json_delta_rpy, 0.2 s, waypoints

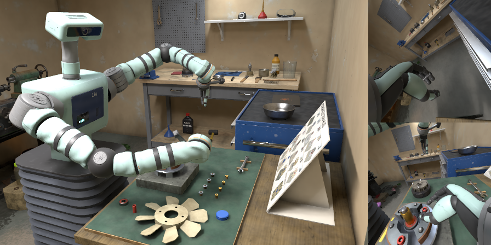R 472 20 105, -78 18 -59, 27 96 -6, 14, tips 13 21 104, 12 58 104, 6 37 59. L 433 433 193, 0 0 -100, 47 -88 0, 24, tips 12 -21 105, 20 -57 105, 6 -57 105. Base. Camera 885 -912 583, -37 87 -32, 93 37 -4

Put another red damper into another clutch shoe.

{"right": {"position": {"x": 0.2, "y": -0.1, "z": 2.7}, "rotation": {"roll": 0.1, "pitch": 0.0, "yaw": 0.0}, "grip": 0.15, "thumb": {"thumb_x": 0.0, "thumb_y": 1.2, "thumb_z": -0.1}, "index": {"index_x": 0.0, "index_y": -0.8, "index_z": 0.6}, "middle": {"middle_x": -0.5, "middle_y": 0.0, "middle_z": 2.2}}, "left": {"position": {"x": 0.0, "y": 0.1, "z": 0.0}, "thumb": {"thumb_x": -0.4, "thumb_y": 0.4, "thumb_z": -0.5}, "middle": {"middle_x": -0.5, "middle_y": -0.1, "middle_z": 0.0}}}
